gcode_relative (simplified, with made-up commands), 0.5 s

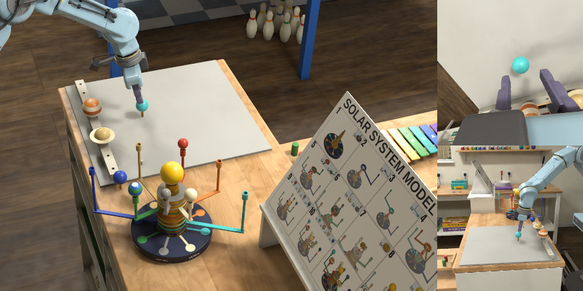R 624 271 91, 19 -4 -98, -17 -98 0, 46. Base. Camera 239 -1226 1236, 29 70 -66, 94 -35 4

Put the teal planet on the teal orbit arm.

G91 G1 X6.1 Y-0.6 Z-28.1
